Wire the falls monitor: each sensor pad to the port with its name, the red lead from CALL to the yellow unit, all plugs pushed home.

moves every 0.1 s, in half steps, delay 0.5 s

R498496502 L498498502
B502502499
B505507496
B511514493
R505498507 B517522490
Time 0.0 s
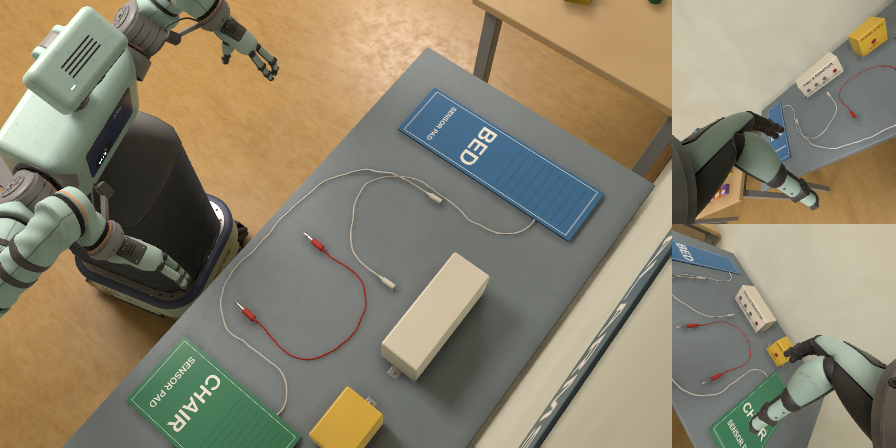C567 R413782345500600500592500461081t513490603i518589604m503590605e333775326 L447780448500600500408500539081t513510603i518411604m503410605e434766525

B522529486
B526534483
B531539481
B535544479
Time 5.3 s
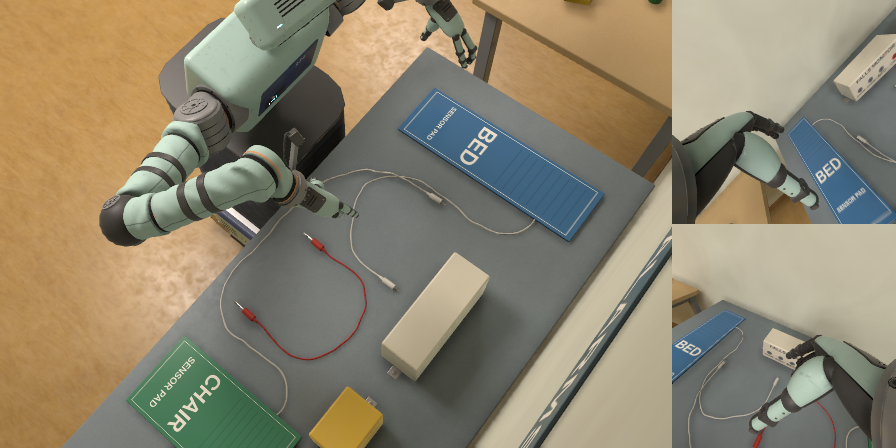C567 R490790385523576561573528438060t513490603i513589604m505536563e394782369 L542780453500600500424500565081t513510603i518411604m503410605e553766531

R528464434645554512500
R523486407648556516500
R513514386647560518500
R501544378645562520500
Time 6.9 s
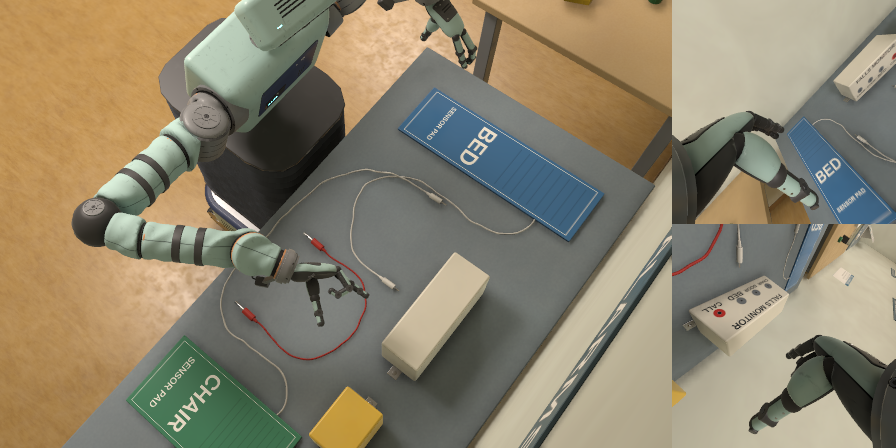C567 R487821335542539418588505547060t513490603i513589604m505536563e377791374 L542780453500600500424500565081t513510603i518411604m503410605e553766531

hold
hold
hold
hold
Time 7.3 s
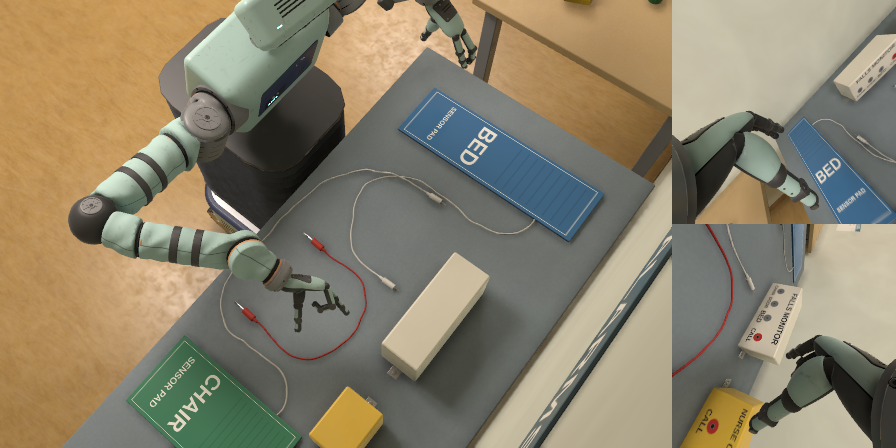C567 R478834336522565427596500528060t513490603i513589604m505536563e376791375 L542780453500600500424500565081t513510603i518411604m503410605e553766531

hold
R499492504
hold
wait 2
Lm500501500
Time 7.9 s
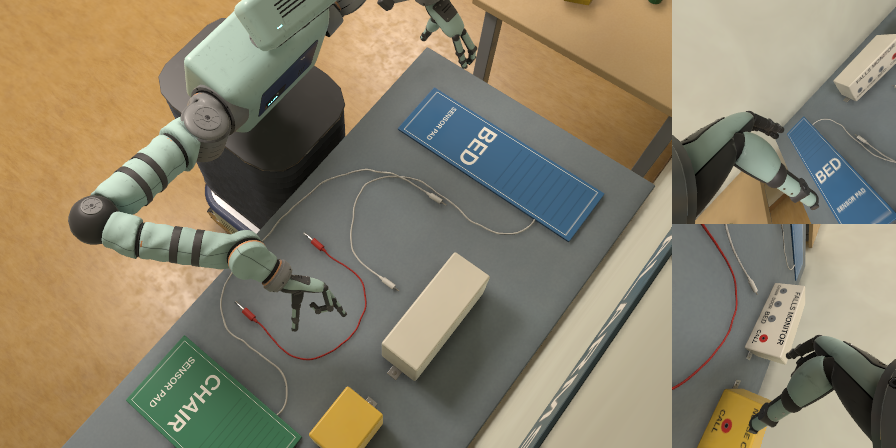C567 R477835336520567428596500527060t513490603i513589604m505536563e376791375 L542780453500600500424500565081t513510603i518411604m503410605e553766531

Li498500500m500516499
Li497500500m500537488
Li496500500m501547468
Li497500500m502536463
Lm501516473
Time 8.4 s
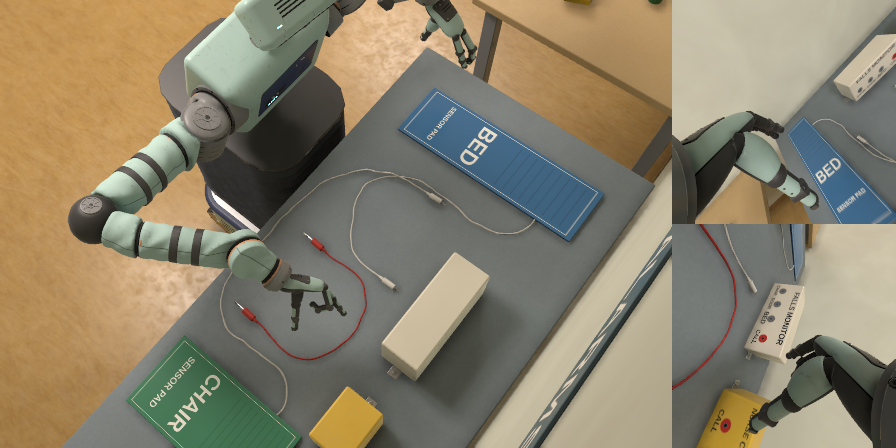C567 R477835336520567428596500527060t513490603i513589604m505536563e376791375 L542780453500600500424500565081t513510603i518411604m503411605e553766531

Li499500500m501504488
Lm500501494
Li500501500m500500496
R505494505502500500500t500506501i500494501 L498502500500502500500t500494501i500506501
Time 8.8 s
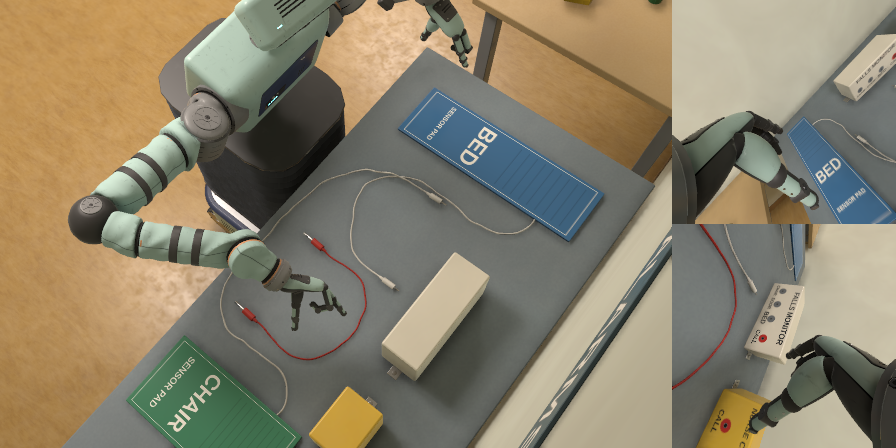C567 R477835336520567428596500527060t513490603i513589604m505536563e376791375 L542780453500600500424500565063t513510603i514411604m504459578e553766531

R512490509508498502500t500509500i500489498 L498510498502508498500t500491500i500511497
R524486511513496505500t500512495i500489494 L498522491503516496500t500488495i500515489
R538484516521494506500t500513488i500488487 L499532485503522495500t500487488i500513487
R548482522529494510500t500511487i500490489 L498542481505526495500t500489487i500510490
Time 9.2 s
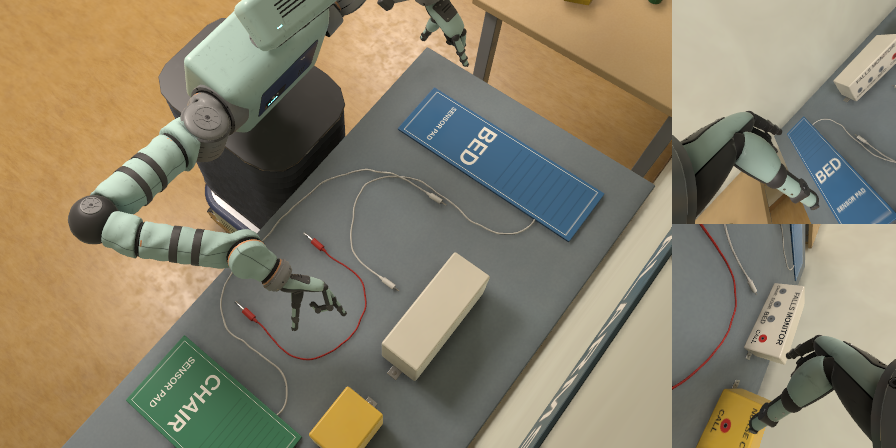C567 R477835336520567428596500527060t513490603i513589604m505536563e376791375 L542780453500600500424500565060t513511603i513412604m505464564e553766531

R554478523532492511500t500511491i500490493 L497550477506530493500t500489491i500510496
R558476526534490511500t501511496i501490498 L495554474506534493500t501489496i501510499
R559476529534492511500t501510499i501495500 L495554476506536493500t501490499i501505500
R556478526532492513500t501504500i501495500 L495554476504536491500t500496500i500504500
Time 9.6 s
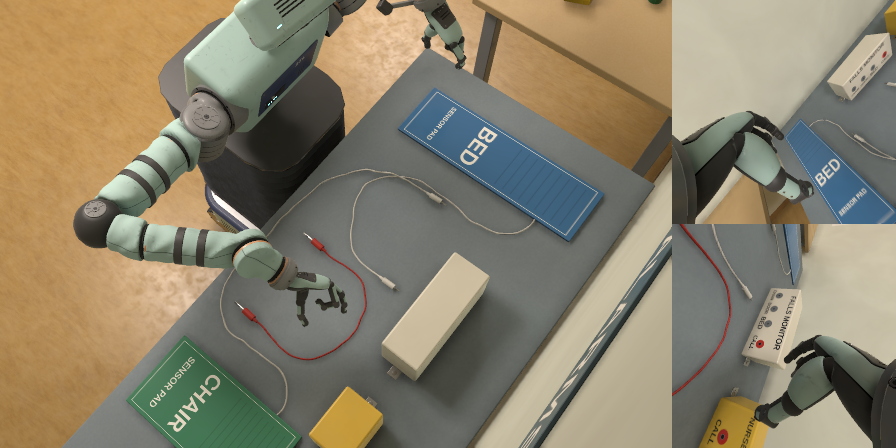C567 R483833339520574436596500530039t513504600i513574598m505536563e381792372 L542785451503600502431500573038t513497600i513429595m505463563e555769530

R550478525528492512500t500501500i500496500 L495554476504534491500t500499500i500502500
R543480521523494509500 L495554476504534491500
R535484517519496508500t500501500 L495554476502534490500t500498500
R526488514513496505500t500499499 L495554476502534492500t500499499i500503499
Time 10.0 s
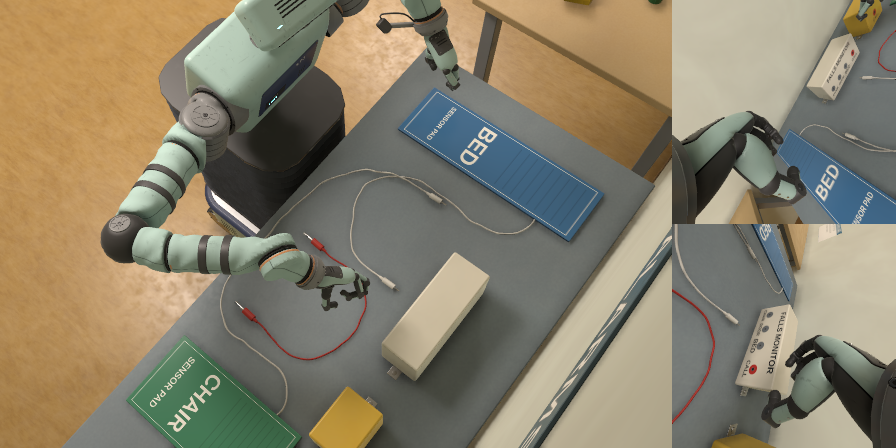C567 R495829344516590459593500535020t514517591i514562592m505536563e395793364 L541798445509599506451500587019t514484591i514440592m505463563e560777525

R514492509509498504500t500504498i501495498m500500498 L495554476502534492500t500494498i501507498m500500498e519566477
R507494506t500502500i500500499m500500499 L495554476500534490500t500499499i500501499m500500499e517568479
R503496505502500500500t500503500i500497499 L495554476498536489500i500498500m500500501
Rt500501501i499503501m500500501 L494554478498536489500t500501501i499496501m500500501
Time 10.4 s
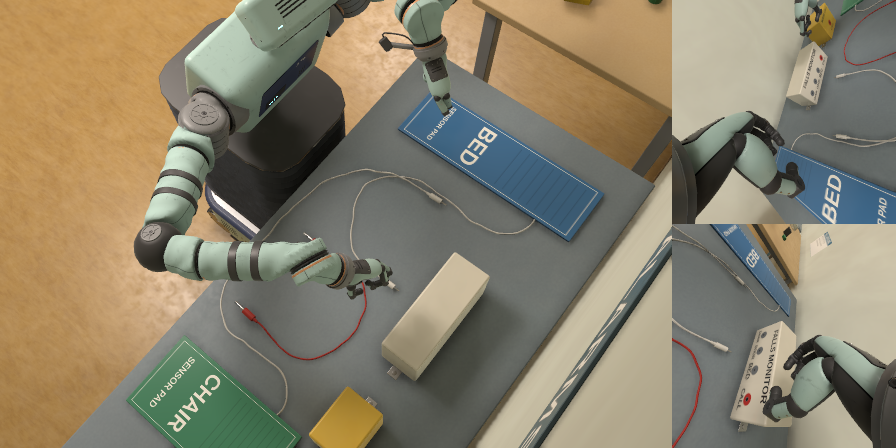C567 R505826349510597477592500540017t514518591i514558592m505536563e409794361 L541810439518598505476500597017t514482591i514442592m505463563e564787521

L494554478500534490500
Ri500502501 L495554476498534489500
L497556477496534489500
L496556479496534491500
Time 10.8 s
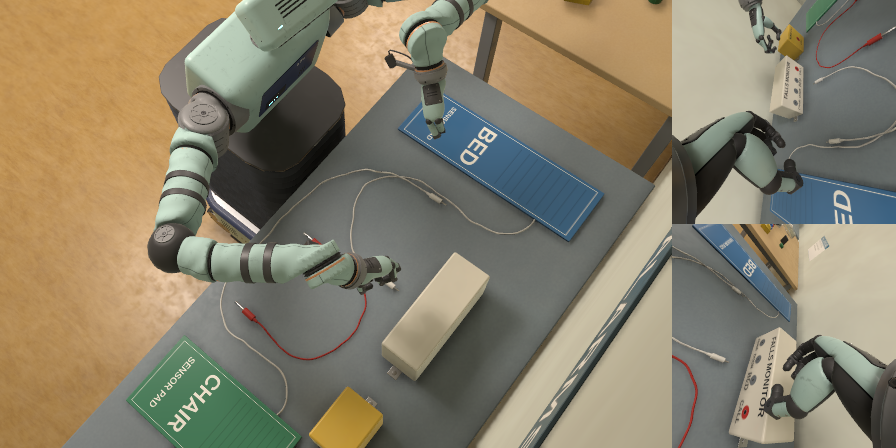C567 R508825350508598482591500541013t514520590i514556591m505536562e413794361 L540823433526597499503500600013t514479590i515444591m505463562e568800517

R500496502 L496554479496534491500
L496550479496532491500
L496546481495530493500
L497538485497524493500
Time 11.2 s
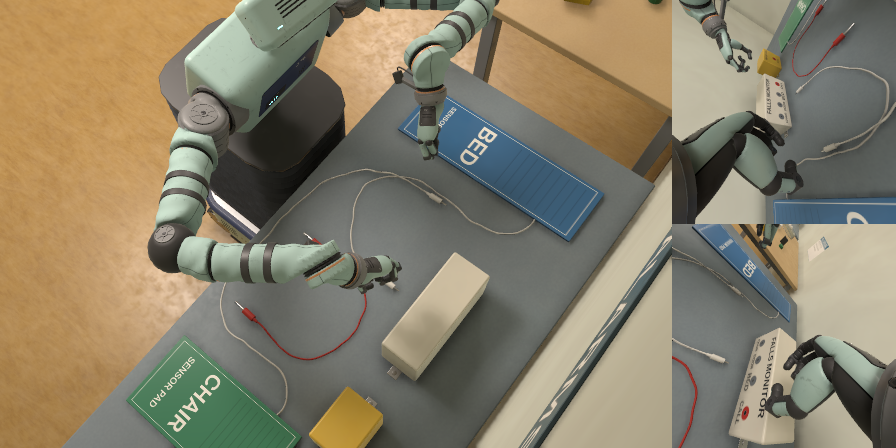C567 R508825350508598482591500541013t514521591i514558592m505536563e413794361 L540836427532594490529500596014t514479591i514442591m505463562e568813514

L499530487497520493500
L498520491497514495500
L496512497498510500500
L498504500498506500500
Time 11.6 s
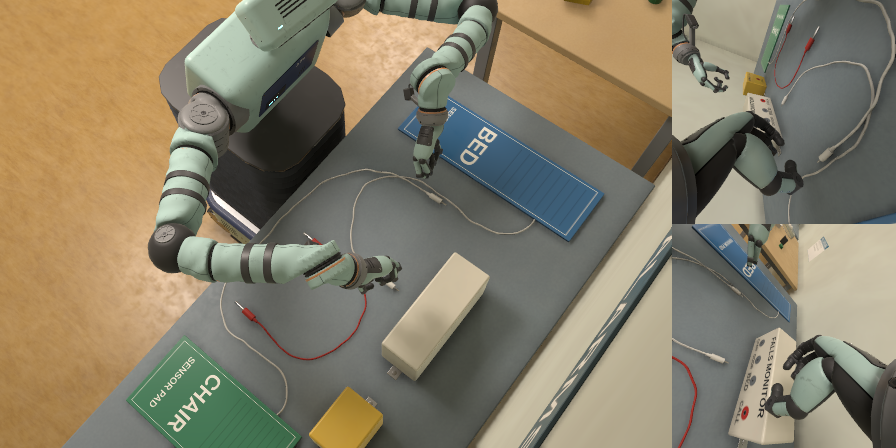C567 R508825350508598482591500541013t514521591i514558592m505536563e413794361 L539847422534592479551500586014t514479591i514442591m505463562e567826513

L500500500
hold
L500498502
hold
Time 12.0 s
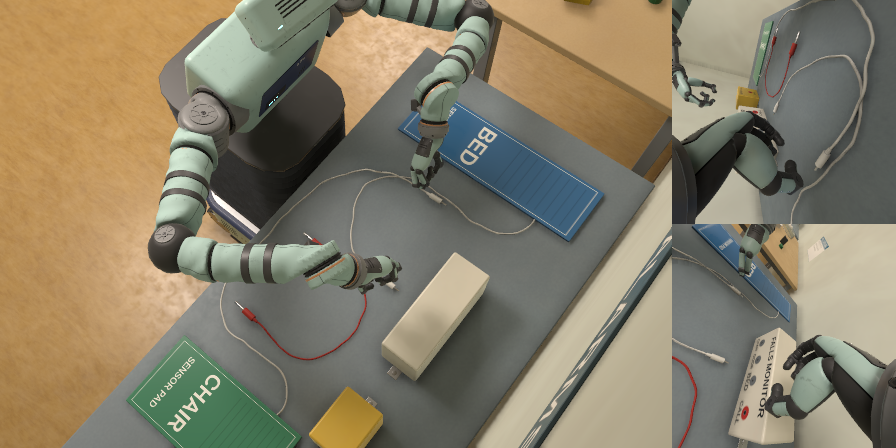C567 R508825350508598482591500541013t514521591i514558592m505536563e413794361 L539853419534590474561500579014t514479591i514442591m505463562e566831513

hold
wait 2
L497496504
L497494505
hold
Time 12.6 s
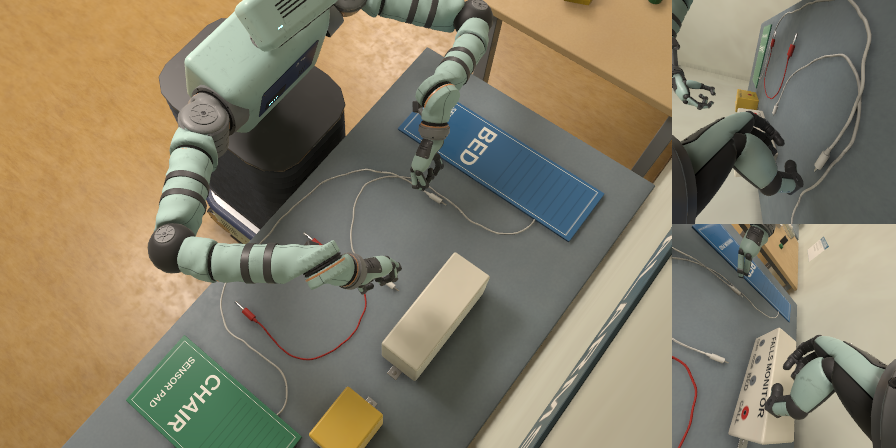C567 R508825350508598482591500541013t514521591i514558592m505536563e413794361 L539853419534590473562500579014t514479591i514442591m505463562e566831513

L500496502
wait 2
L500508500t500499500i500501500
L498524498t501493498i501506498m500500499
L499540496t501498500i500502500m501500500
L499548494t501495498i501505498
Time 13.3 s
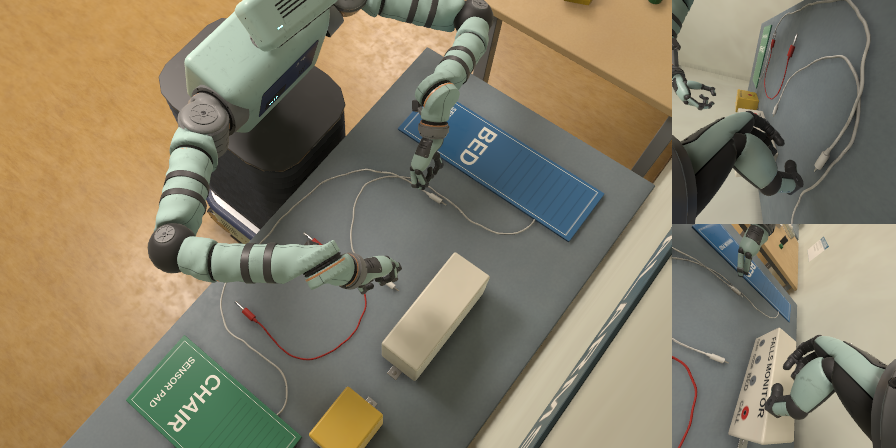C567 R508825350508598482591500541013t514521591i514558592m505536563e413794361 L539853419534590473562500579014t514479591i514442591m505463562e566831513

L499550496t501488495i502511495m500500498
L498546498500502498500t500501500i500501500m499500500e487540501
L498536500t500504502i499496503
L500528502500500500500
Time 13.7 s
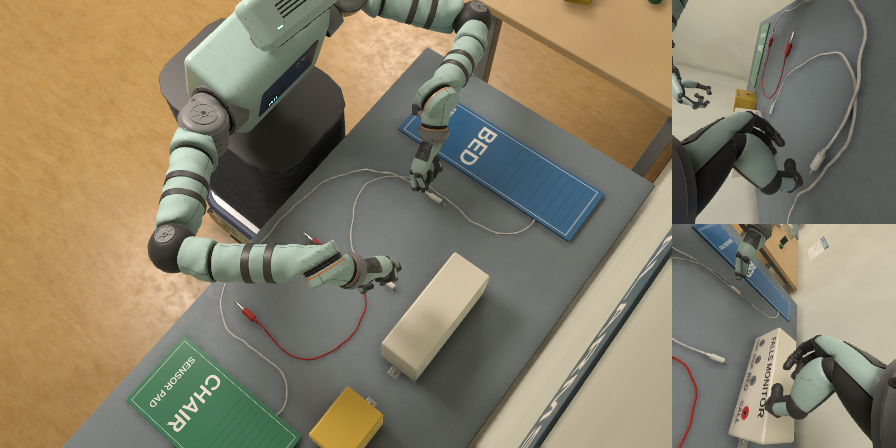C567 R508825350508598482591500541013t514521591i514558592m505536563e413794361 L539858418534590473562500579009t514476590i515445591m505463562e565835513

L499520504m500500501
L498512502i500499500
L500504502
L500502502
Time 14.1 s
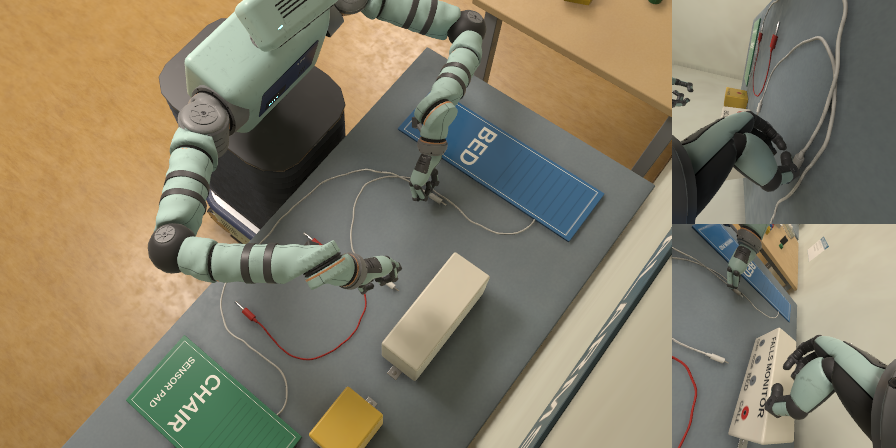C567 R508825350508598482591500541013t514521591i514558592m505536563e413794361 L539869417534590473562500578004t515473589i515448590m505464562e563842513

hold
Li500499501
L500500502t500498501i500502501
L501498504t500495501i500504501
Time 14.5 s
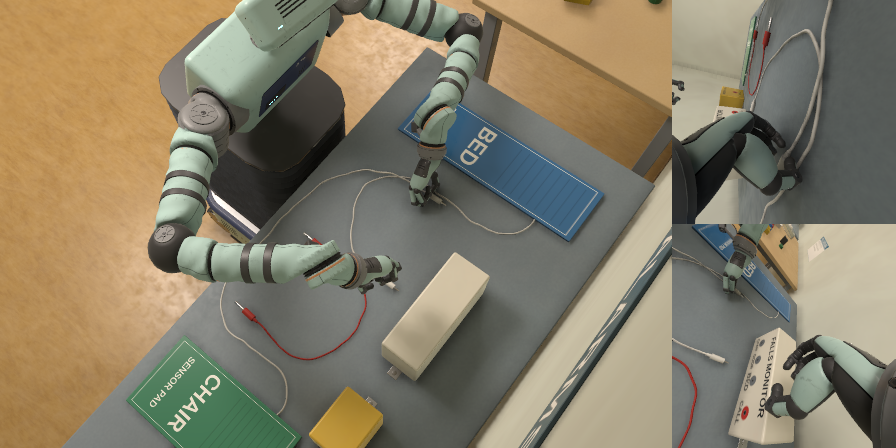C567 R508825350508598482591500541013t514521591i514558592m505536563e413794361 L539872417534590473562500578009t515476590i515445591m505464562e562844514

L503496507
Li500505500
Li501505500
Li500505500
Lt500504499i501505500
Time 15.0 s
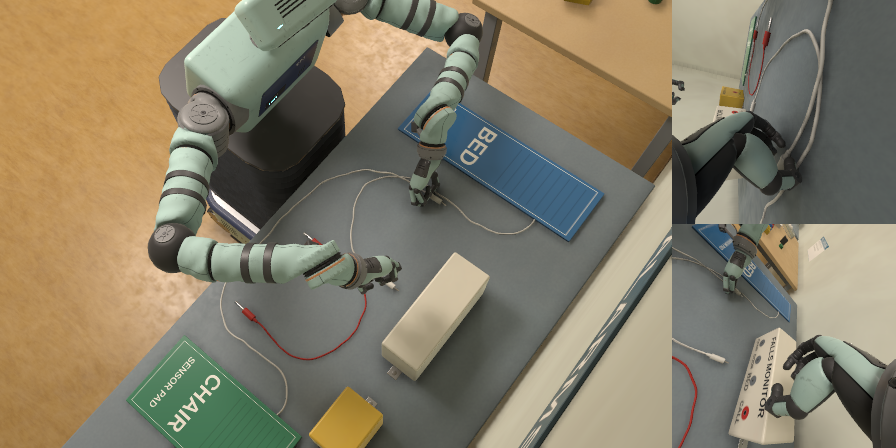C567 R508825350508598482591500541013t514521591i514558592m505536563e413794361 L539872417534590473562500578007t514475591i515446592m505464562e562844514

Lt500501499i500501499
Lt501495497i501505497m500500499
Lt501490496i501508495m500500497
Li501508496
